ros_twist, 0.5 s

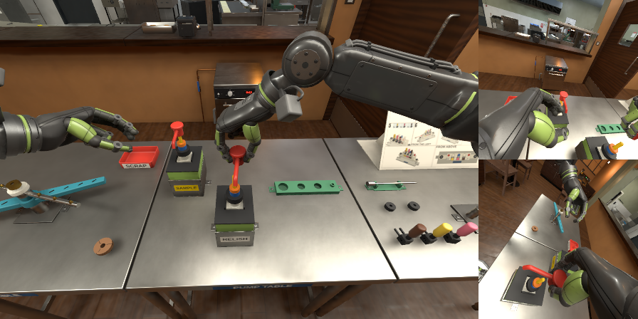R 420 46 1142, 0 -1 -100, 12 99 -1, 18, tips 16 28 124, 23 61 125, 6 61 125, -10 42 56, -22 42 51. L 412 276 1173, 23 -73 -64, -96 -29 -1, 30, tips 15 -24 124, 23 -69 126, 6 -69 125, -10 -40 66, -22 -39 59. Base. Head 6 44. Camera 104 11 1435, 72 7 -69, 10 -100 0

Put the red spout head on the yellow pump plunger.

right_twist: {linear: {x: -0.015, y: 0.015, z: -0.042}, angular: {x: 0.01, y: 0.00, z: 0.06}}
right_gripper: {position: 0.004}
right_thumb: {thumb_x: 0.000, thumb_y: 0.000, thumb_z: 0.000}
right_index: {index_x: 0.000, index_y: 0.000, index_z: 0.000}
right_middle: {middle_x: 0.000, middle_y: 0.000, middle_z: 0.000}
right_ring: {ring_x: 0.000, ring_y: 0.000, ring_z: 0.000}
right_little: {little_x: 0.000, little_y: 0.000, little_z: 0.000}
left_twist: {linear: {x: 0.000, y: -0.001, z: 0.000}, angular: {x: 0.00, y: 0.00, z: 0.00}}
left_gripper: {position: 0.031}
left_thumb: {thumb_x: 0.000, thumb_y: 0.000, thumb_z: 0.000}
left_index: {index_x: 0.000, index_y: 0.000, index_z: 0.000}
left_middle: {middle_x: 0.000, middle_y: 0.000, middle_z: 0.000}
left_ring: {ring_x: 0.000, ring_y: 0.000, ring_z: 0.000}
left_little: {little_x: 0.000, little_y: 0.000, little_z: 0.000}
cmd_vel: {linear: {x: 0.000, y: 0.000}, angular: {z: 0.000}}
head: {pan: 0.00, tilt: 0.00}
